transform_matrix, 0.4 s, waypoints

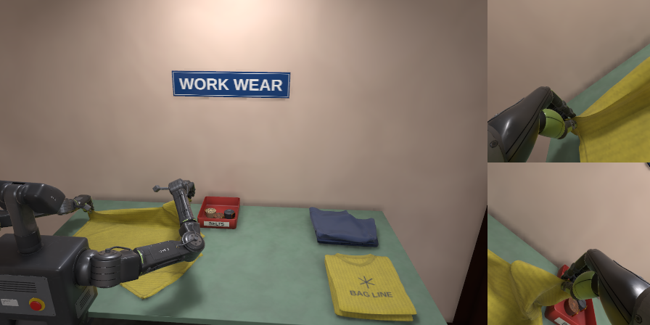R 695 -303 185, 40 -1 -92, 92 6 40, 0, tips 15 38 125, 22 52 126, 3 50 126, -12 47 122, -28 49 110. L 724 201 76, 49 -3 -87, -87 2 -49, 0, tips 15 -36 125, 21 -52 126, 1 -50 127, -13 -47 122, -27 -49 110. Base. Camera -820 -708 994, 92 7 -37, 8 -100 0
right matrix: -0.054 0.916 0.398 0.695 0.998 0.065 -0.014 -0.303 -0.039 0.397 -0.917 0.185; gripper: 0.000; thumb: 0.015 0.038 0.125; index: 0.022 0.052 0.126; middle: 0.003 0.050 0.126; ring: -0.012 0.047 0.122; little: -0.028 0.049 0.110
left matrix: -0.032 -0.870 0.491 0.724 -0.999 0.022 -0.027 0.201 0.012 -0.492 -0.871 0.076; gripper: 0.000; thumb: 0.015 -0.036 0.125; index: 0.021 -0.052 0.126; middle: 0.001 -0.050 0.127; ring: -0.013 -0.047 0.122; little: -0.027 -0.049 0.110
base: 0.000 0.000 0.000

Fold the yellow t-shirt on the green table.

right matrix: 0.084 0.921 0.381 0.653 0.996 -0.086 -0.012 -0.303 0.022 0.381 -0.924 0.171; thumb: 0.019 0.072 0.108; index: 0.019 0.031 0.117; middle: 0.004 0.040 0.120
left matrix: -0.032 -0.859 0.511 0.712 -0.999 0.023 -0.024 0.202 0.008 -0.511 -0.860 0.070; thumb: 0.019 -0.070 0.109; index: 0.019 -0.032 0.117; middle: 0.005 -0.039 0.121; ring: -0.013 -0.048 0.122
